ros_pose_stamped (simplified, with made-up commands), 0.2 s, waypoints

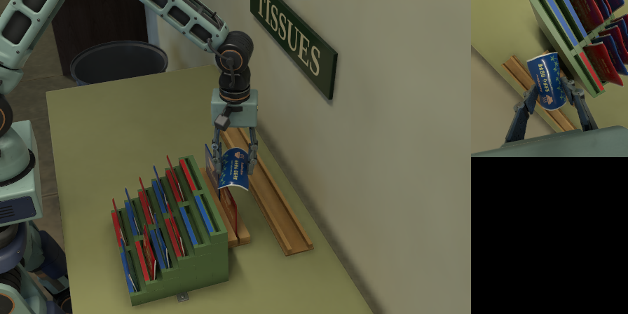R 526 -96 190, 0 0 -100, -93 37 1, 57. Base. Camera 218 -1031 971, 25 75 -61, 95 -32 -1
pose: {position: {x: 0.5257, y: -0.0962, z: 0.1901}, orientation: {x: 0.563, y: -0.826, z: -0.003, w: 0.001}}
gripper: {position: 0.0570}
base: {forward: 0.0000, left: 0.0000, turn_left: 0.000}

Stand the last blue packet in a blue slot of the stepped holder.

pose: {position: {x: 0.5066, y: -0.1366, z: 0.1919}, orientation: {x: 0.426, y: -0.905, z: -0.003, w: 0.000}}
gripper: {position: 0.0569}
base: {forward: 0.0003, left: 0.0002, turn_left: 0.000}
